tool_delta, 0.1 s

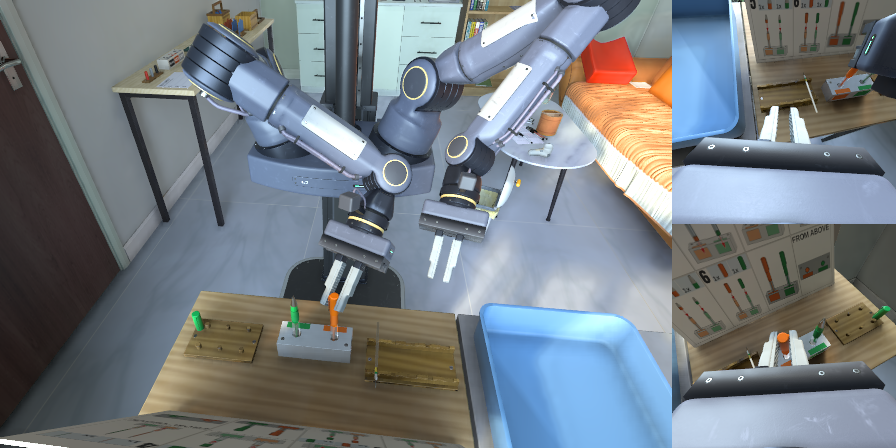R -3 489 416, -39 63 -67, -86 0 51, 15. L 181 494 482, -29 64 -71, -93 0 37, 15. Base. Camera 1401, 0 62 78, 100 0 0

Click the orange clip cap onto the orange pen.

R500500502500499500494 L501500501500500500500 B500500500
